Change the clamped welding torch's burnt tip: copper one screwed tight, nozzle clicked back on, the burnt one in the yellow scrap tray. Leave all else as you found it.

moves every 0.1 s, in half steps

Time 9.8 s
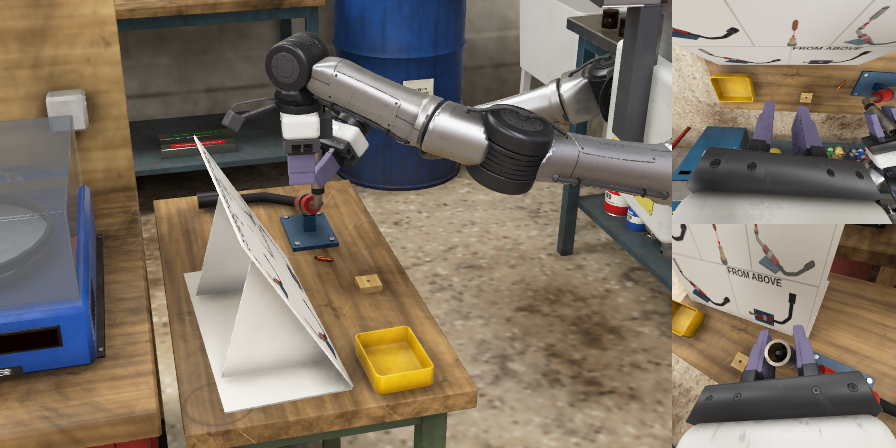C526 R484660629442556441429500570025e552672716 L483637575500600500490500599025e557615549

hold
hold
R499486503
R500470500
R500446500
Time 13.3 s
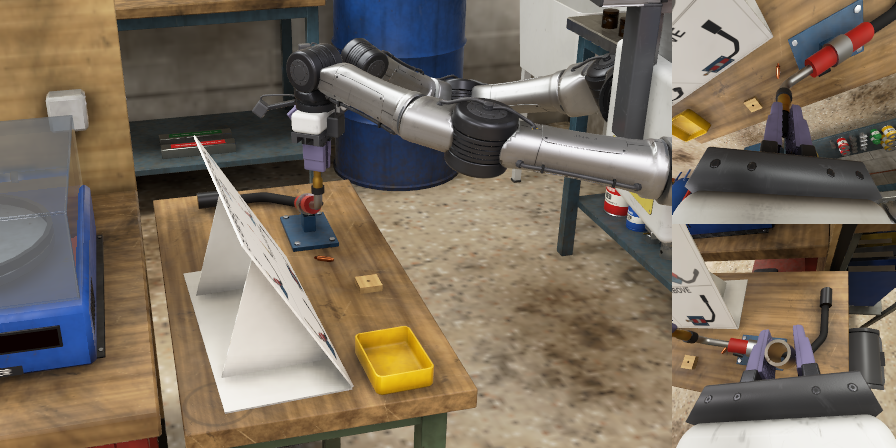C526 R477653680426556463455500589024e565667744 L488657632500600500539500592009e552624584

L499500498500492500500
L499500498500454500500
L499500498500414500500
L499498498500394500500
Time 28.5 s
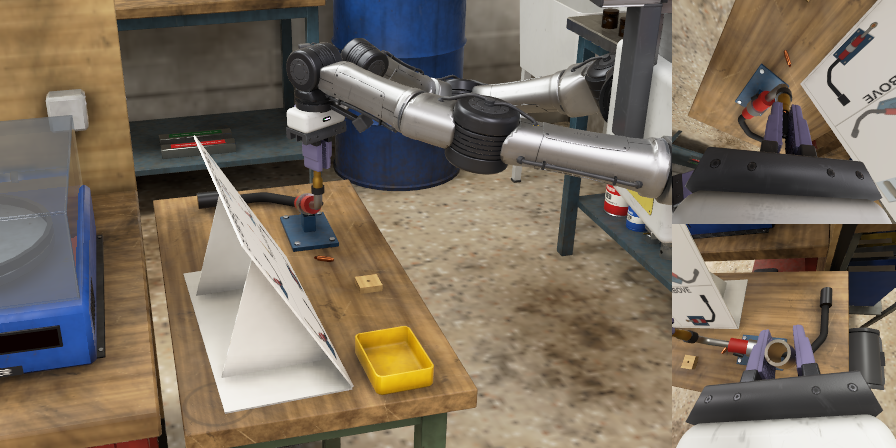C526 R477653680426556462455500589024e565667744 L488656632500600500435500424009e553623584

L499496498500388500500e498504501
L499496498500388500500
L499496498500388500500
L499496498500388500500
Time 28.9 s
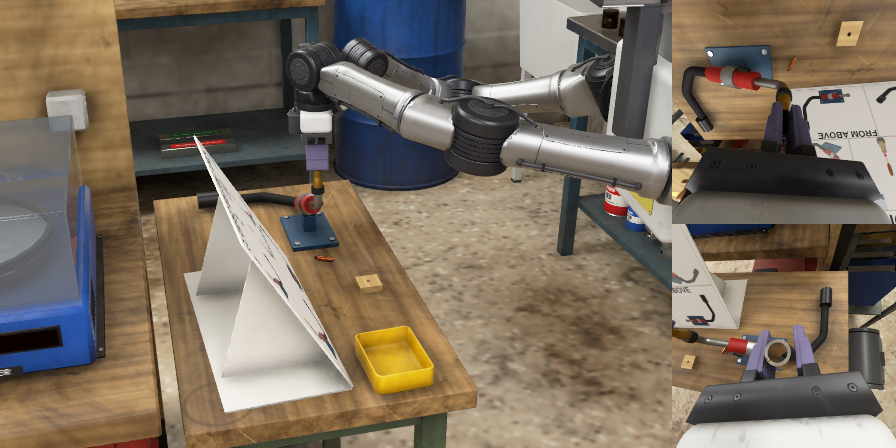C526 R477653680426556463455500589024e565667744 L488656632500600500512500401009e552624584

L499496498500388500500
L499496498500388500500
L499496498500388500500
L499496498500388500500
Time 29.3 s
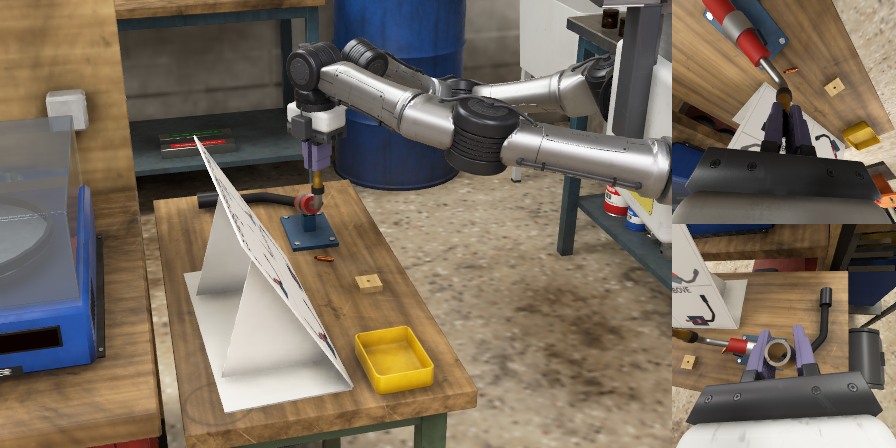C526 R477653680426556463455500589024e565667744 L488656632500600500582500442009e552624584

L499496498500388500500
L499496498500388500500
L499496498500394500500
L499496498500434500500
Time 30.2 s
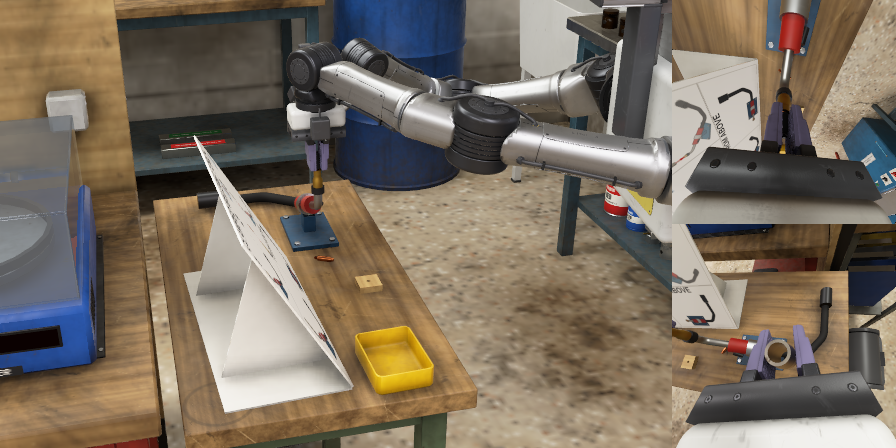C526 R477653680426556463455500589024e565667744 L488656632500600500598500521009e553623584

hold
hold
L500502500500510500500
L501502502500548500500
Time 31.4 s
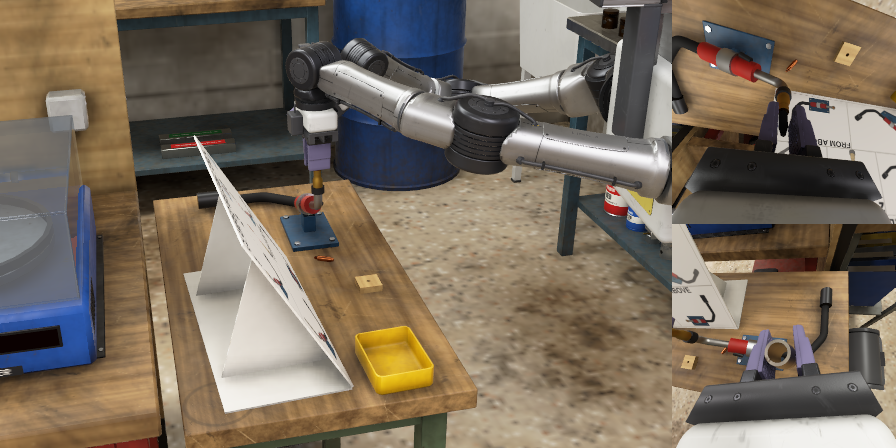C526 R477653680426556462455500589024e565667744 L488656632500600500519500402017e553623584

L500500500500612500500
L500500500501612502500
L500500500501612502500
L500500500500612500500
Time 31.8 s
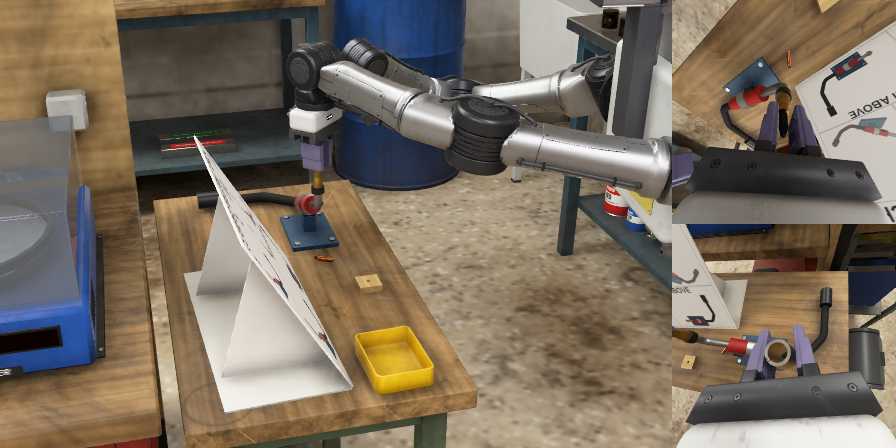C526 R477653680426556462455500589024e565667744 L488656632500600500440500420017e552623583

L500500500500610500500
L498500501500610500500
L498500501500612500500
L500500500500614500500
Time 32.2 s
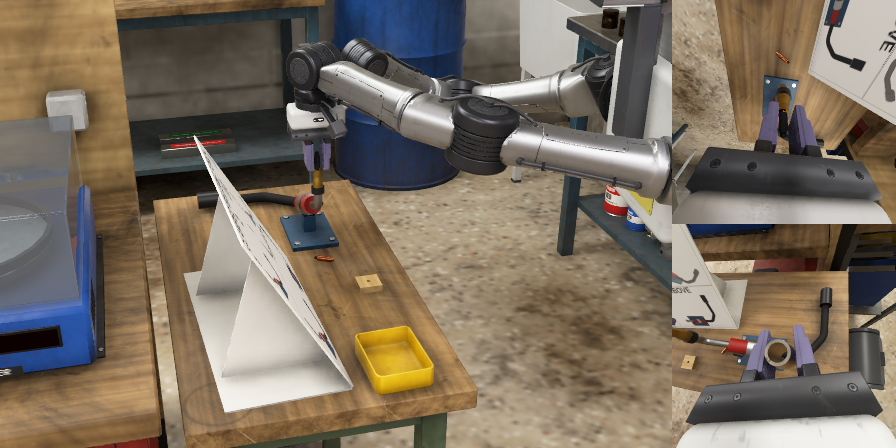C526 R477653680426556462455500589024e565667744 L488656632500600500400500490017e553623584

L500500500500614500500
L500502500500612500500
L500502500500610500500
L500500500500612500500
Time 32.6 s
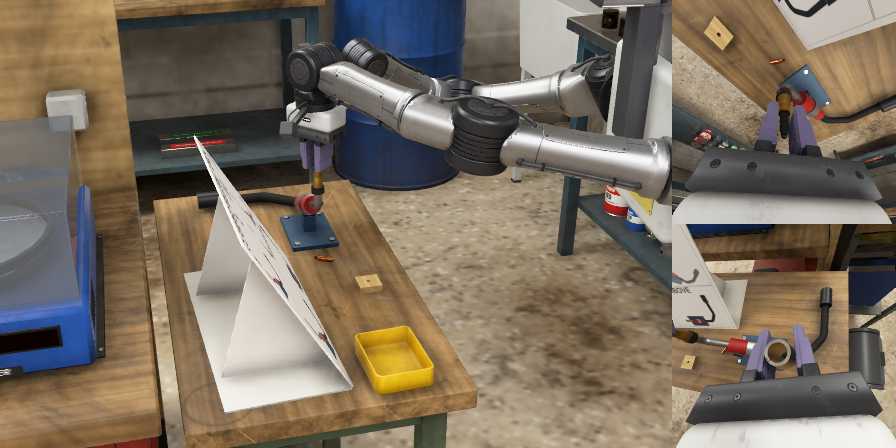C526 R477653680426556462455500589024e565667744 L488656632500600500426500567017e552624584

L500500500500612500500
L500500500500612500500
L500500500500604500500
L500500500500566500500
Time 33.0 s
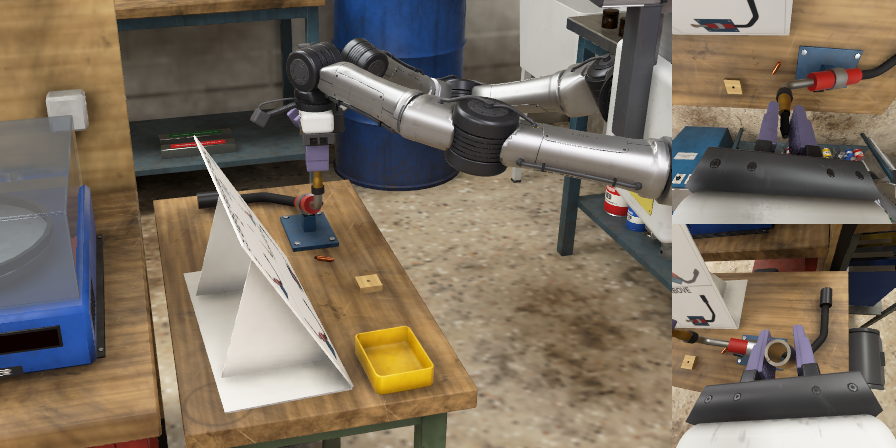C526 R477653680426556462455500589024e565667744 L488656632500600500498500600017e552624584

L500500500500524500500
hold
L500500500500500500484
hold
hold
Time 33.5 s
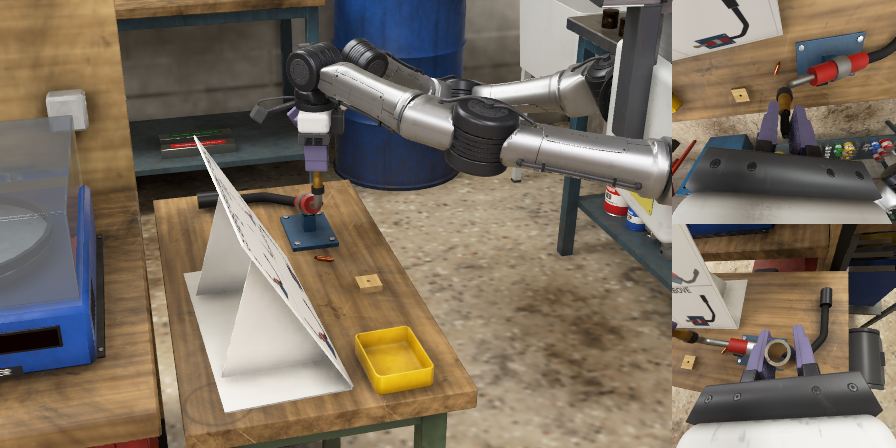C526 R477653680426556462455500589024e565667744 L488656632500600500509500600017e552624584

hold
hold
hold
L499500498500492500500
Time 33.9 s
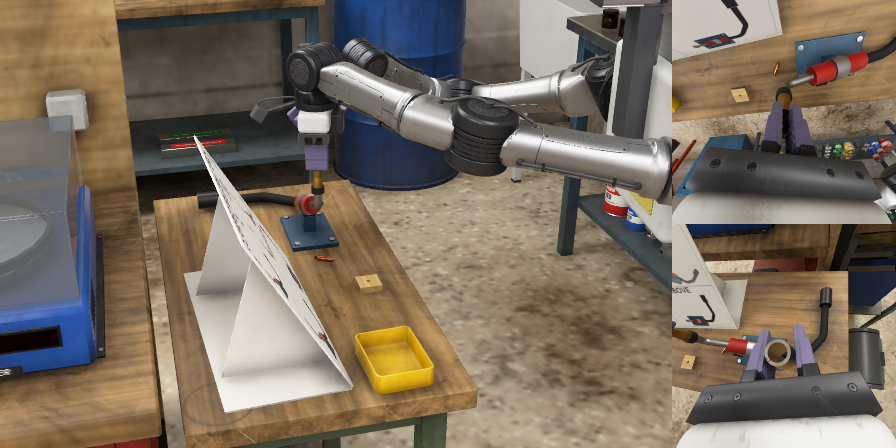C526 R477653680426556463455500589024e565667744 L488656632500600500508500600009e552624584

L499498498500454500500
L499498498500412500500
L499496498500392500500
L499496498500388500500
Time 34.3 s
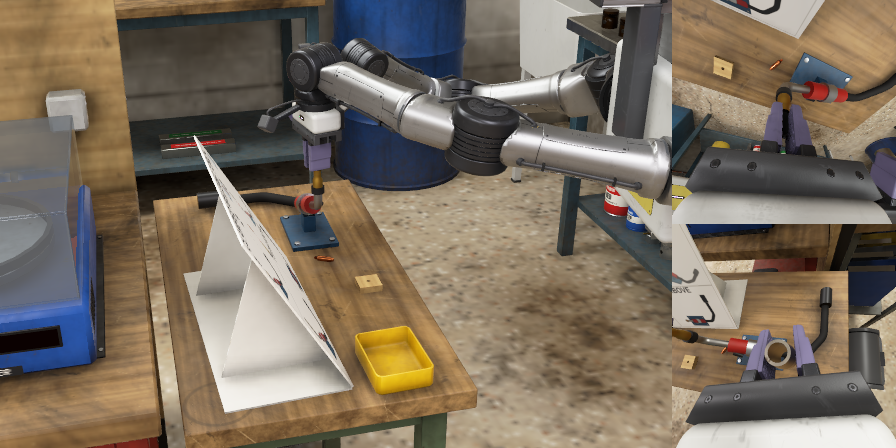C526 R477653680426556463455500589024e565667744 L488656632500600500448500585009e552624584

L499496498500388500500
L499494498500388500500
L499494498500388500500
L499494498500388500500
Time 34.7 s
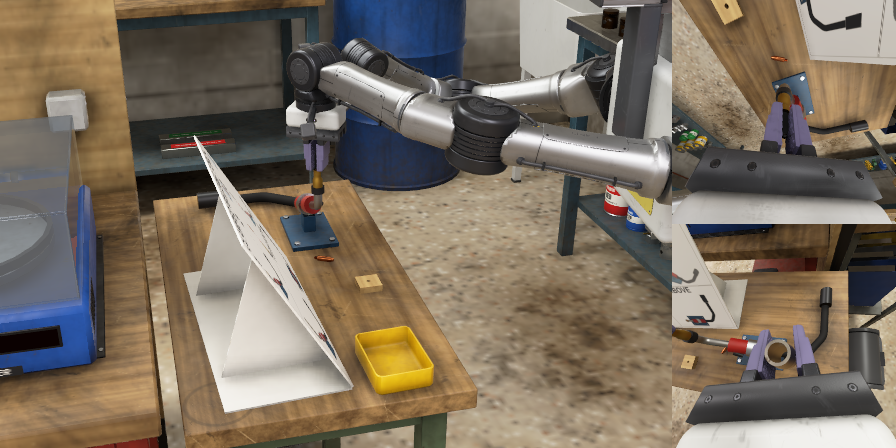C526 R477653680426556463455500589024e565667744 L488656632500600500402500519009e553623584

L499494498500388500500
L499494498500386500500
L499494498500386500500
L499494498500388500500
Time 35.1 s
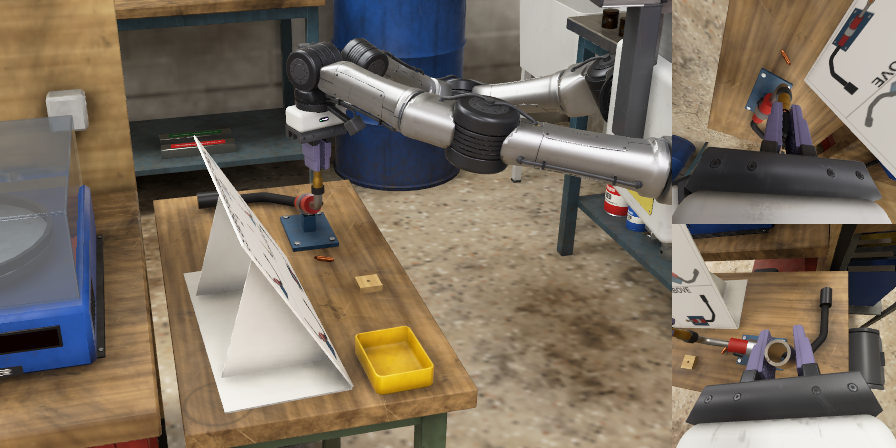C526 R477653680426556463455500589024e565667744 L488656632500600500421500439009e553623584

L499494498500390500500
L499494498500388500500
L499494498500388500500e500504500
L499494498500388500500
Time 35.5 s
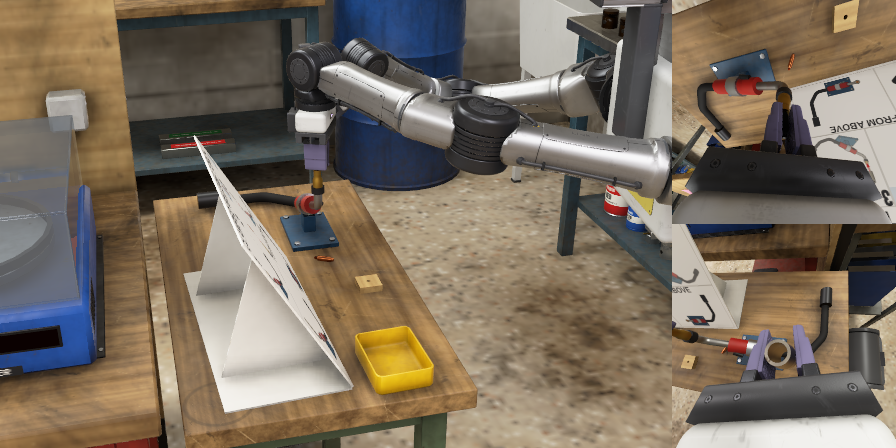C526 R477653680426556463455500589024e565667744 L488656632500600500491500400009e553623584

L499494498500388500500
L500494500500386500500
L500494500500388500500
L500494500500388500500
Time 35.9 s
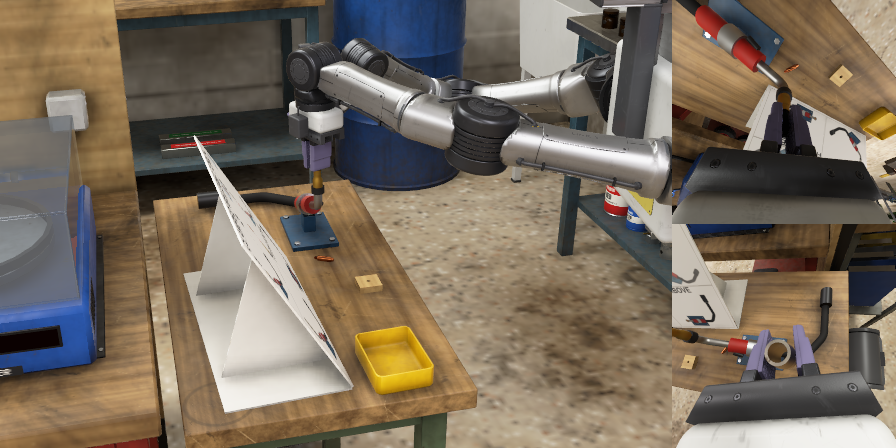C526 R477653680426556462455500589024e565667744 L488656632500600500568500427009e553624584

L500494500500388500500
L500494500500388500500
L500494500500388500500
L500494500500396500500
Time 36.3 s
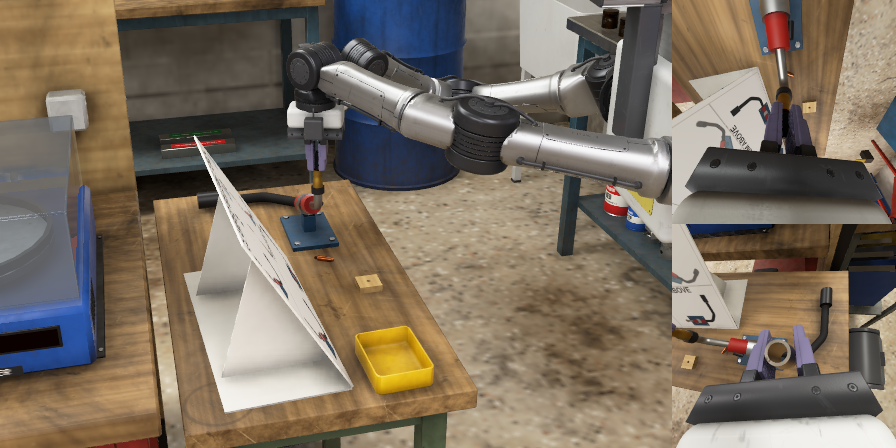C526 R477653680426556462455500589024e565667744 L488656632500600500600500501009e553623584

L500494500500434500500
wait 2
L500494500500500500500
hold
L500494500500500500510
L500494500500500500507
hold
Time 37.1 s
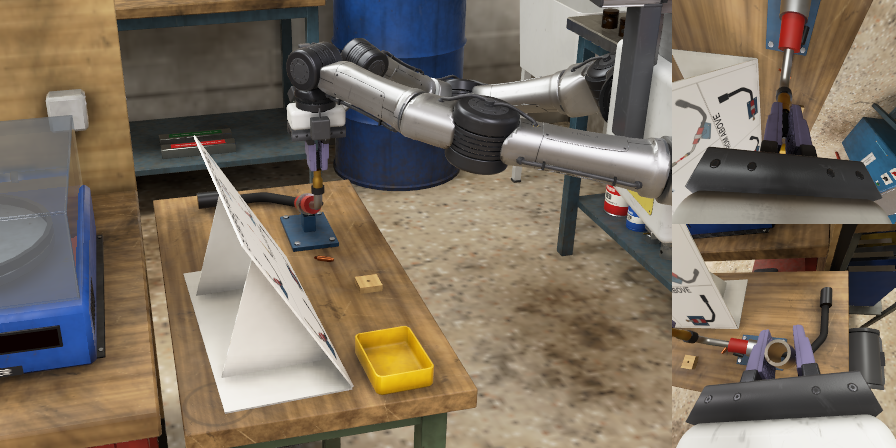C526 R477653680426556462455500589024e565667744 L488656632500600500598500520009e553623584

hold
hold
hold
L500504500500508500500
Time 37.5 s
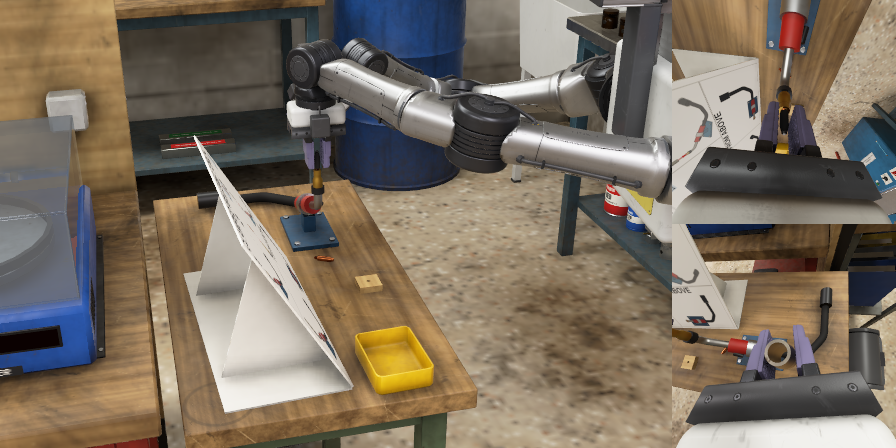C526 R477653680426556462455500589024e565667744 L488655632500600500598500519016e553623584

L500504500500546500500
L499502498500588500500
L499500498500608500500
L500500500500612500500
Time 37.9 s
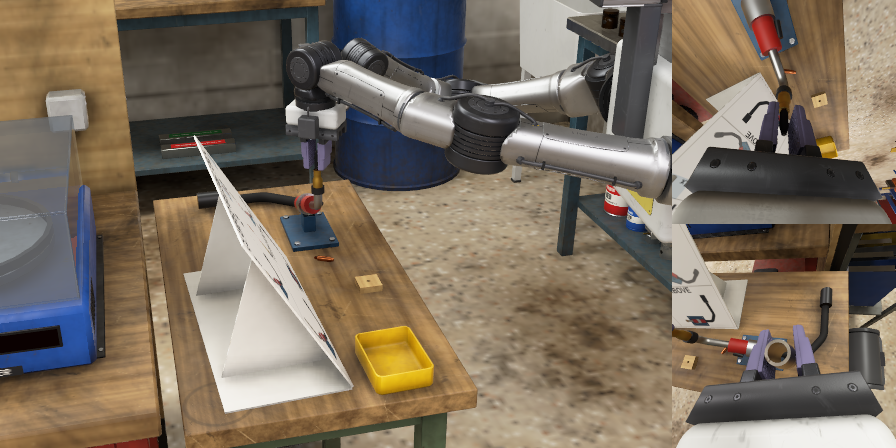C526 R477653680426556462455500589024e565667744 L488656632500600500590500457016e553623584

L500500500500612500500
L500500500500612500500
L500500500500612500500
L500500500500612500500
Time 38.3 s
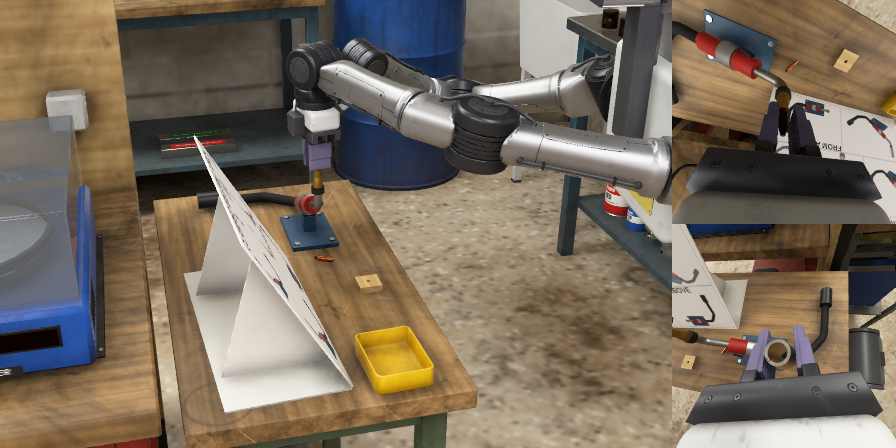C526 R477653680426556463455500589024e565667744 L488656632500600500529500404016e553623584

L498500501500612500500
L498500501500612500500
L501500502500612500500
L500500500500612500500
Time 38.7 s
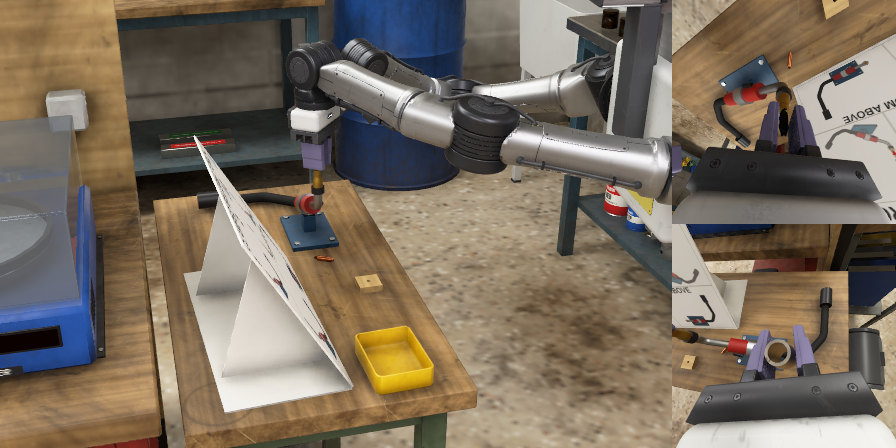C526 R477653680426556463455500589024e565667744 L488656632500600500448500414016e553623584

L500500500500612500500
L500500500500612500500
L500500500500612500500
L500500500500612500500
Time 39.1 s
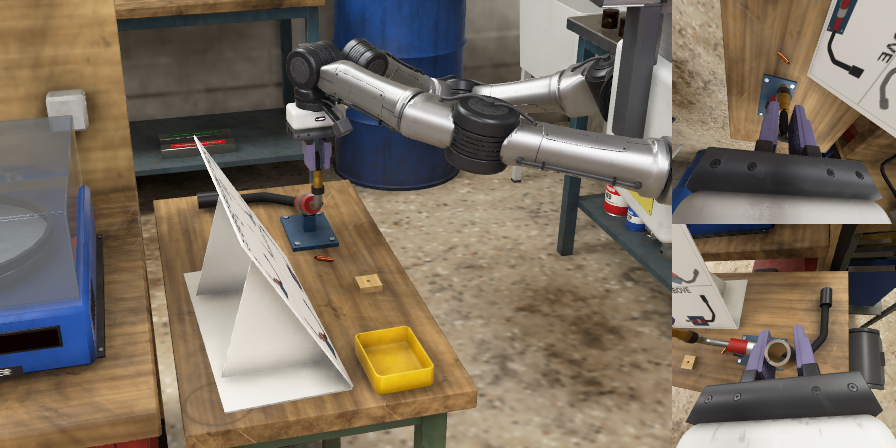C526 R477653680426556462455500589024e565667744 L488656632500600500402500481016e553623584

L500500500500612500500
L500502500502612499500
L500502500502612499500
L500500500500612500500
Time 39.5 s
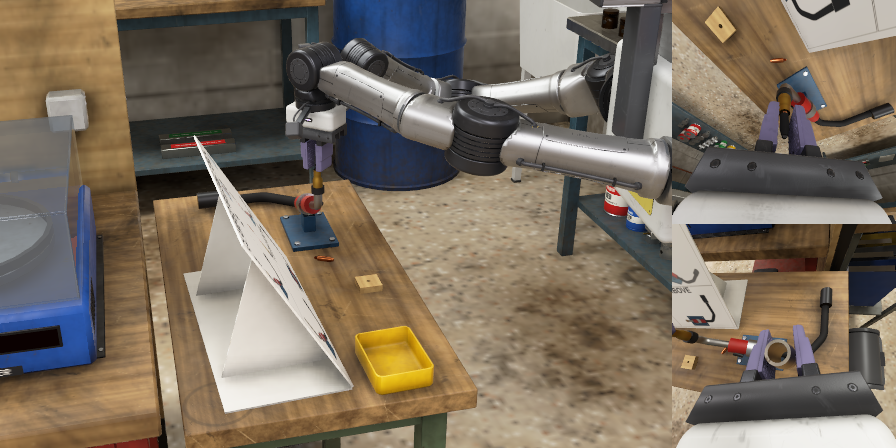C526 R477653680426556462455500589024e565667744 L488656632500600500420500560016e552624584

L500498500500612500500
L500500500500612500500
L498500501500612500500
L498500501500604500500
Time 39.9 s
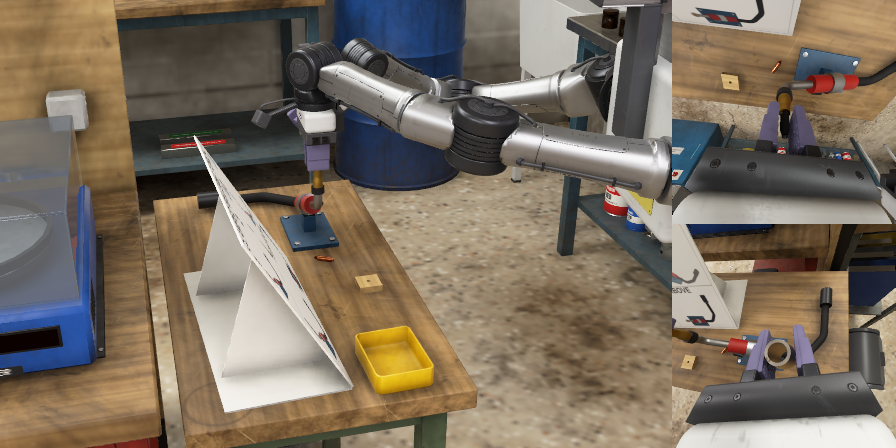C526 R477653680426556462455500589024e565667744 L488656632500600500489500599016e552624584

L500500500500566500500
hold
hold
L500500500500500500484
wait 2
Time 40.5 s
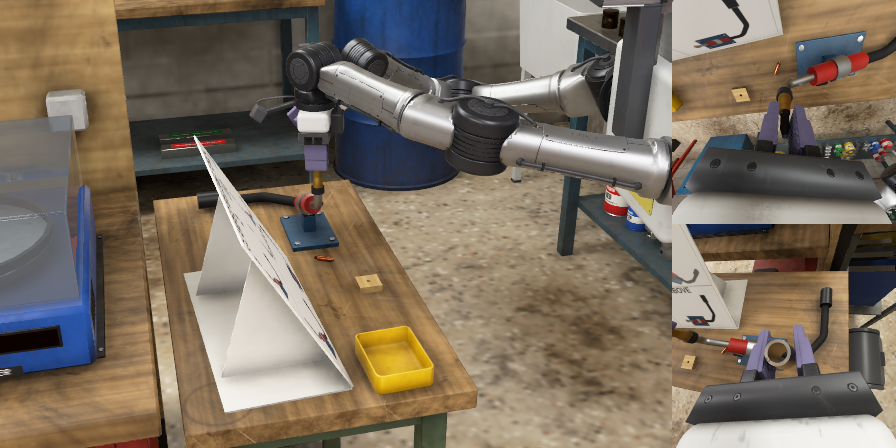C526 R477653680426556462455500589024e565667744 L488656632500600500509500600016e552624584

hold
hold
hold
L499500498500492500500
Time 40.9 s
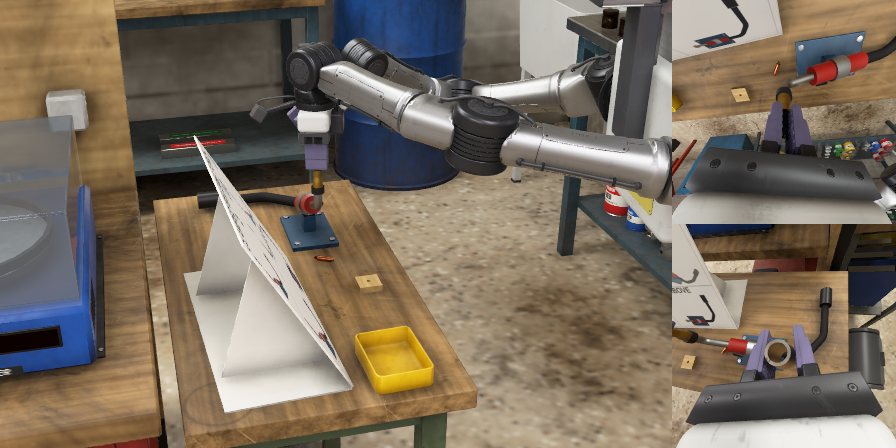C526 R477653680426556463455500589024e565667744 L488656632500600500509500600009e552624584

L499498498500454500500
L499498498500414500500
L499496498500394500500
L499496498500392500500
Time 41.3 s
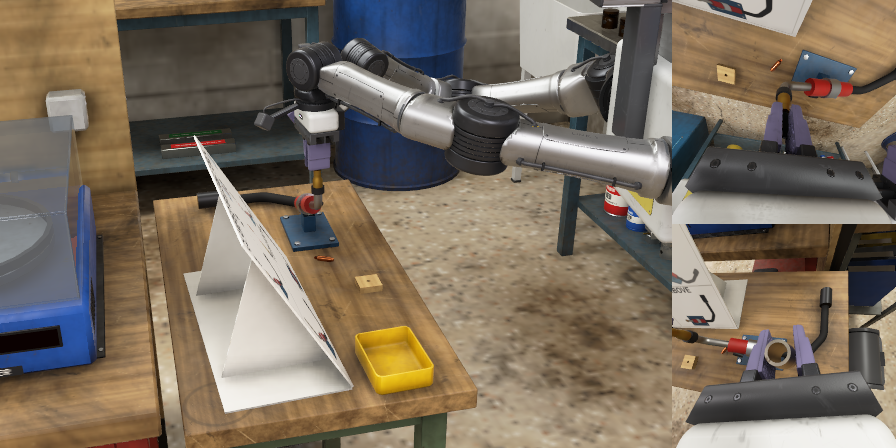C526 R477653680426556463455500589024e565667744 L488656632500600500458500591009e552624584

L499496498500392500500
L499494498500392500500
L499494498500392500500
L499494498500392500500
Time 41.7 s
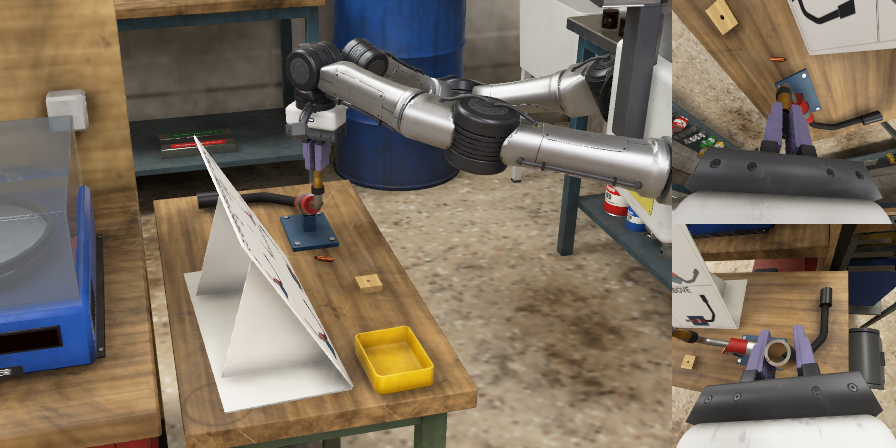C526 R477653680426556463455500589024e565667744 L488656632500600500405500533009e553623584

L499494498500390500500
L499494498500392500500
L499494498500392500500
L499494498500392500500
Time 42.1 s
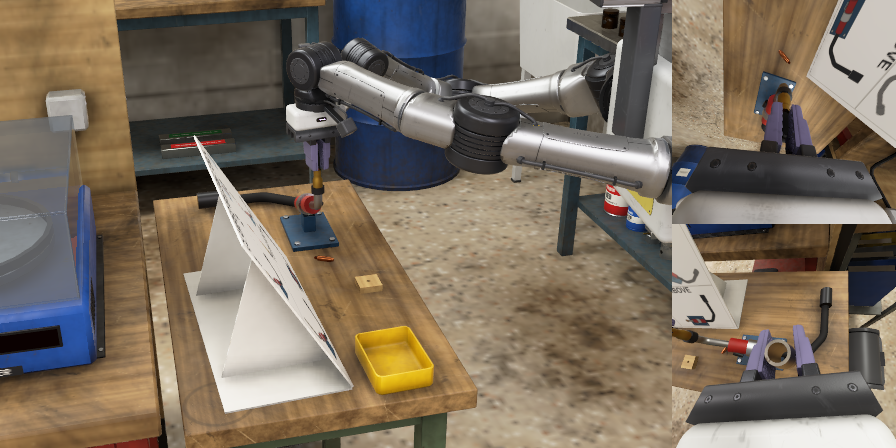C526 R477653680426556463455500589024e565667744 L488656632500600500411500454009e553623584

L499494498500390500500
L499494498500390500500
L499494498500392500500
L499494498500392500500e497502504
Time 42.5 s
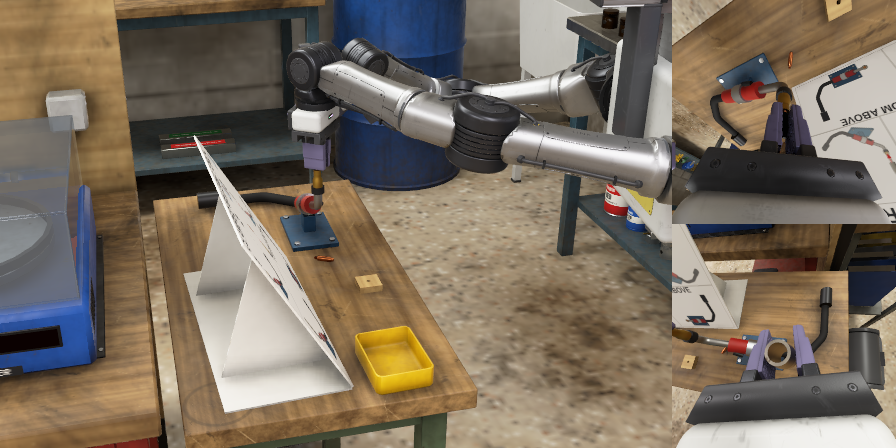C526 R477653680426556463455500589024e565667744 L488656632500600500472500404009e553623584

L499494498500392500500
L499494498500392500500
L499494498500390500500
L500494500500390500500
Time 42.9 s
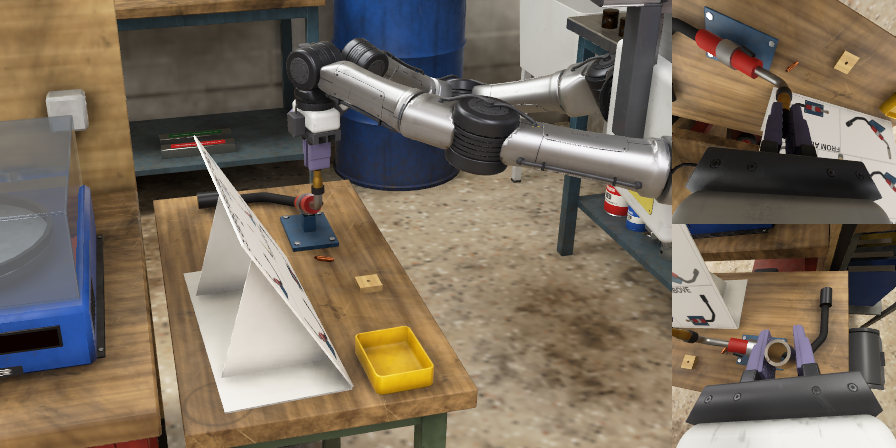C526 R477653680426556463455500589024e565667744 L488656632500600500550500413009e553623584

L500494500500392500500
L500494500500392500500
L500494500500392500500
L499494498500392500500
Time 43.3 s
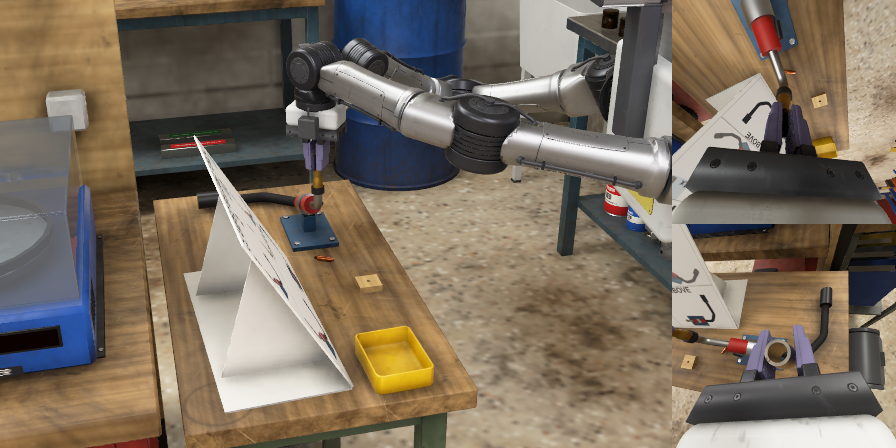C526 R477653680426556462455500589024e565667744 L488656632500600500597500476009e553623584

L499494498500392500500
L500494500500398500500
L500500500500436500500
L500504500500476500500
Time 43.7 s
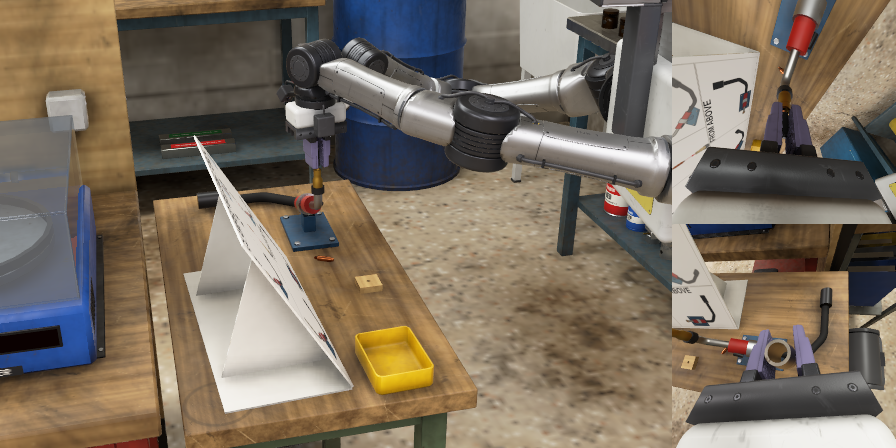C526 R477653680426556462455500589024e565667744 L488655632500600500591500542009e553622584

L500502500
L500500500
L500498500
L500488500
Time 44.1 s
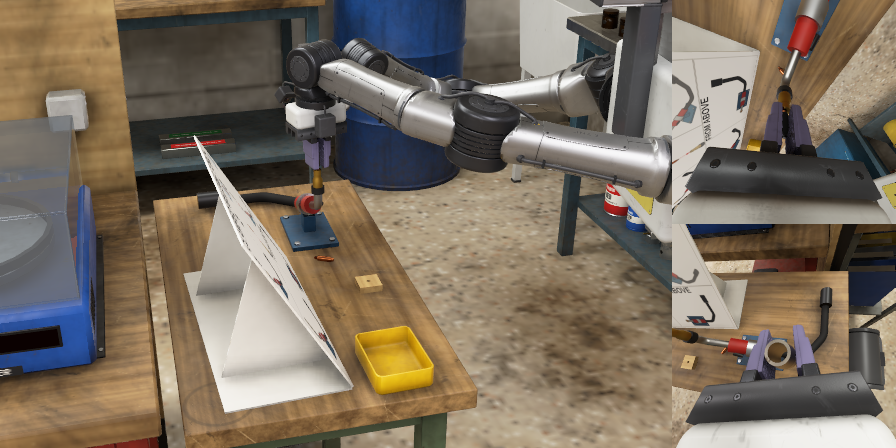C526 R477653680426556462455500589024e565667744 L488655632500600500590500544009e553623584

L501476497500502500500
L502464486502510504500
L504460467501524506500
L510486436501542513500
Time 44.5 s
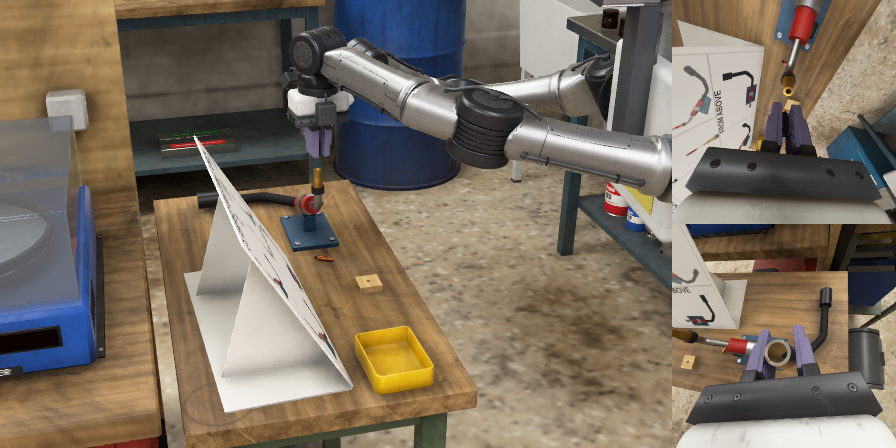C526 R477653680426556462455500589024e565667744 L489648628496600500595504532009e553619579

L515520414501556517500
L519538398499564521500
L521542395495570522500e523536352
L522544392491574524500e532538361
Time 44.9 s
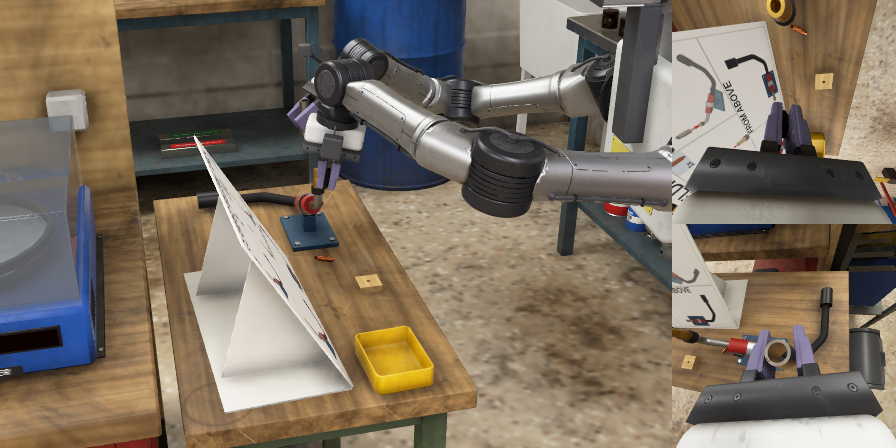C526 R477653680426556462455500589024e565667744 L493656606481598504597520483009e555624548

L524544391488574526500
L527542392484576527500
L530544395481576529500
L534546398477578531500
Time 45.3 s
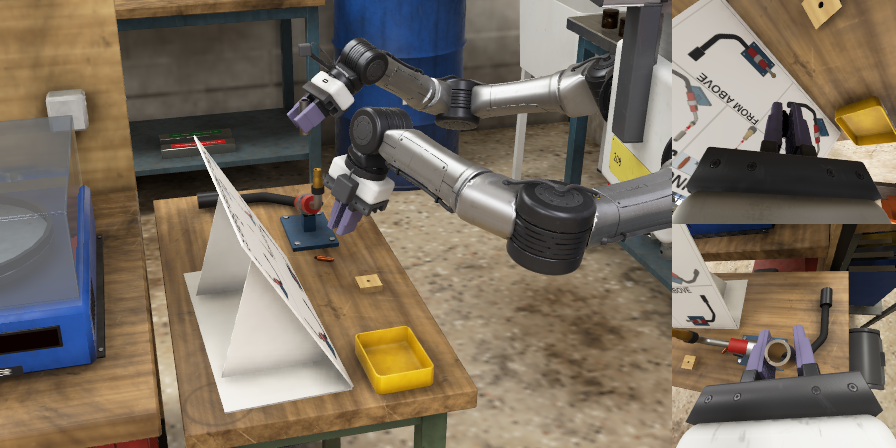C526 R477653680426556462455500589024e565667744 L499665583463593508566532432009e566631521

L539546400472578531500
L542544401467578533500
L545544404462580536500
L546550410459576535500
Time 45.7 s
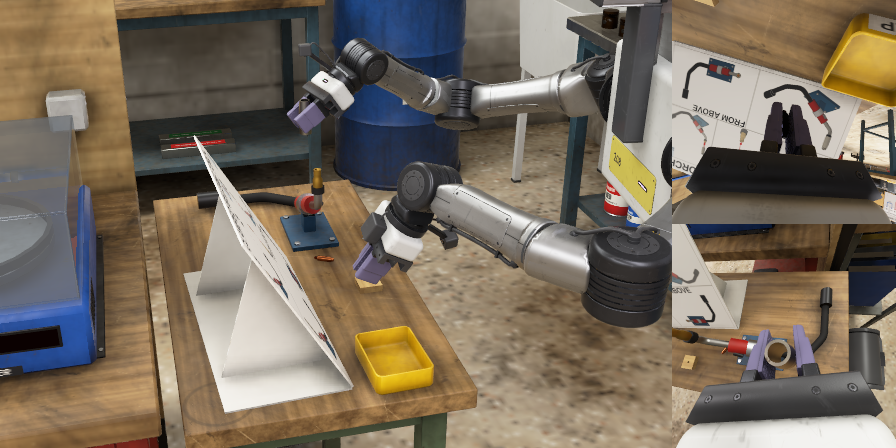C526 R477653680426556462455500589024e565667744 L508675562446583511508519402009e586638499

L543556418461566534500e597516434
L530556442472546524500e571514458
L515550471485522511500
L503534492495508503500
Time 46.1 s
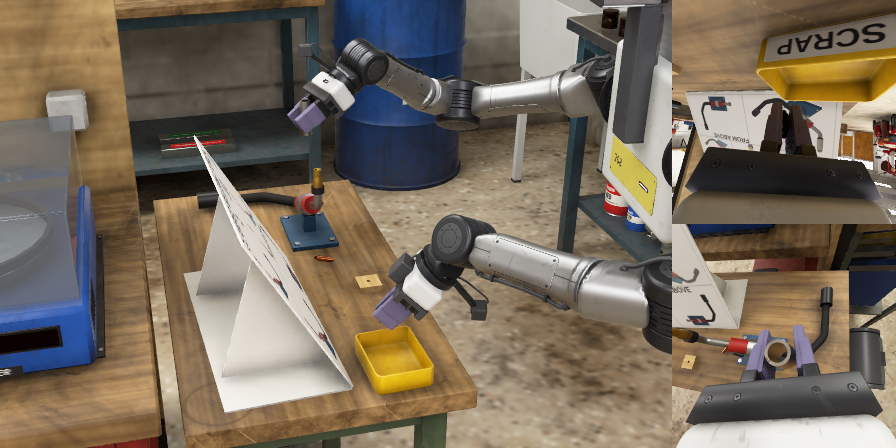C526 R477654680426556462455500589024e565667744 L514686551438577514479501402009e601642489

L498516501498502501500
hold
hold
hold
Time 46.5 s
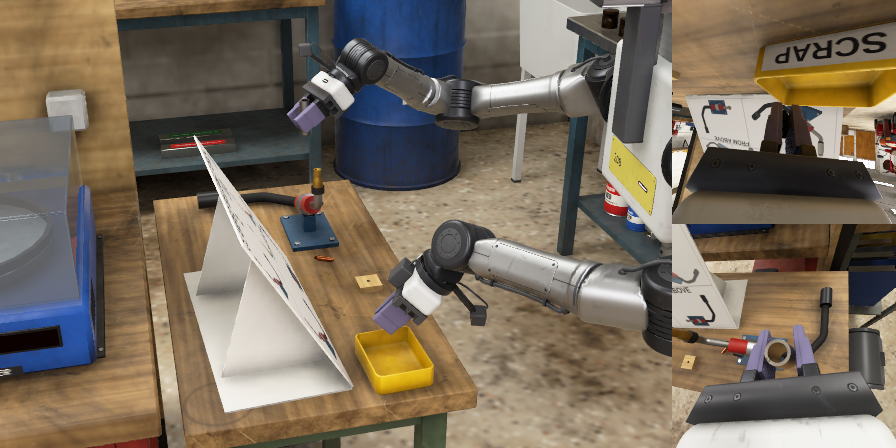C526 R477653680426556462455500589024e565667744 L514687551438577514478500402009e601643489

hold
L501494484
L507490468
L506482457
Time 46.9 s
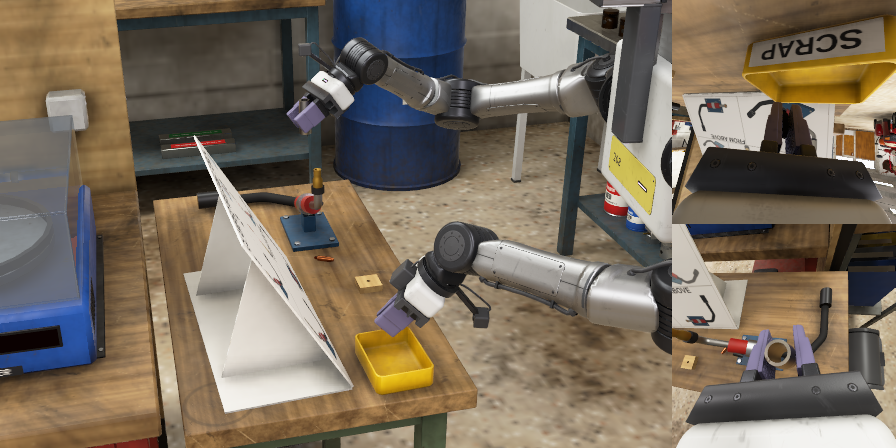C526 R477653680426556462455500589024e565667744 L515686547438577514479500402009e604642488

L504480456
L500500471
L499520487
L499520498
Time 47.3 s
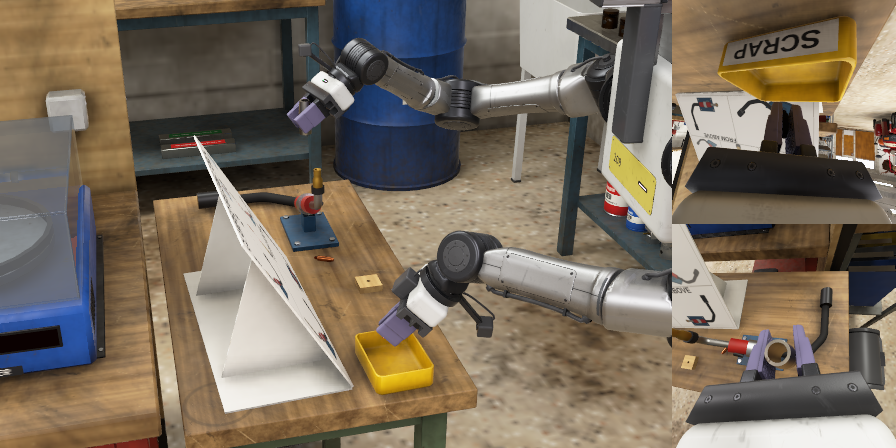C526 R477653680426556463455500589024e565667744 L515687542438577514479500402009e608642486

L498508501
hold
L500500500
hold
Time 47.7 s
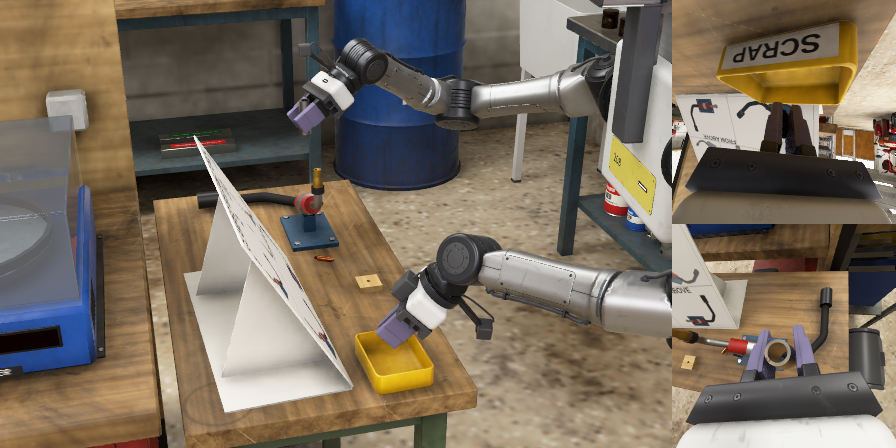C526 R477653680426556462455500589024e565667744 L515687542438577514479500402009e608642486

hold
hold
hold
L498520501
L499540503
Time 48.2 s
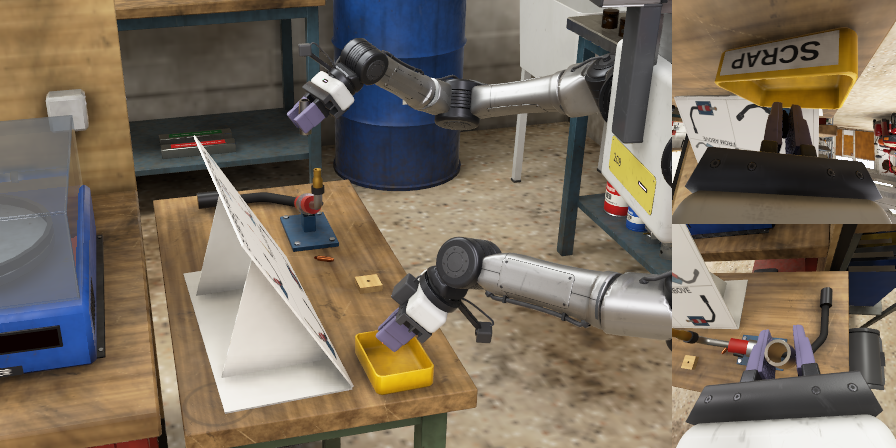C526 R477653680426556462455500589024e565667744 L515690542438577514479500402009e608643486

L499548503
L499542503500500500512
L500526500e496504502
Le498496501
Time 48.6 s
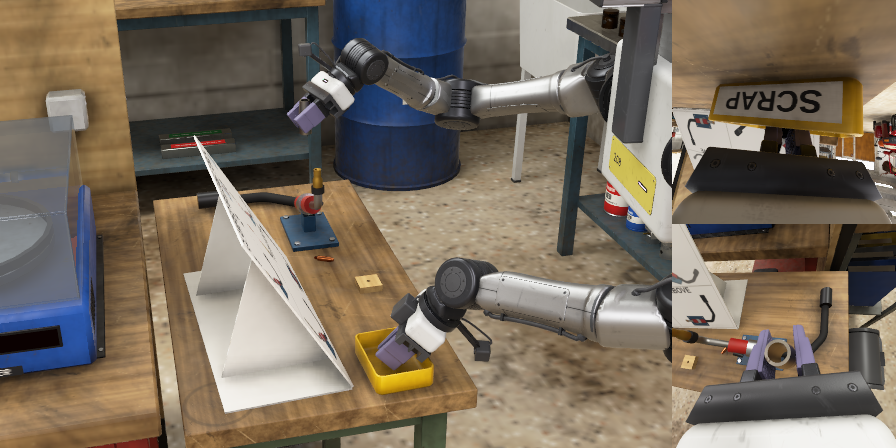C526 R477653680426556463455500589024e565667744 L515697543438577514479500402010e607646487

hold
hold
L500502500
hold
